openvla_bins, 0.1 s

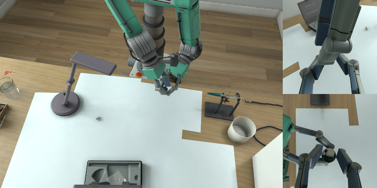R 93 -23 885, 43 66 62, -42 75 -52, 31. L 94 -13 913, -52 84 -13, -82 -47 32, 24. Base. Camera 848, 0 -57 -82

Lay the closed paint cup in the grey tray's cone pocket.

128 128 128 129 128 128 101 128 128 128 128 128 128 0 128 128 128
